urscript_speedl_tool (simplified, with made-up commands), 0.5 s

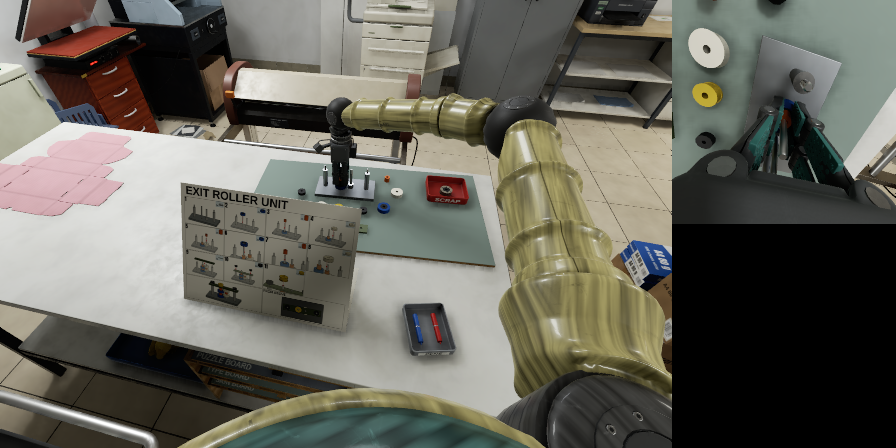R 15 669 865, 0 100 0, 14 0 99, 13. Base. Head -24 46. Camera 726, 0 72 70, 100 0 0

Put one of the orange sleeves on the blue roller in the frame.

speedl(in_tool([0.000, 0.000, 0.001, 0.00, 0.00, 0.00]), a=5)
rq_move(129)
set_base([0.000, 0.000, 0.000])
set_head([0.00, 0.00])
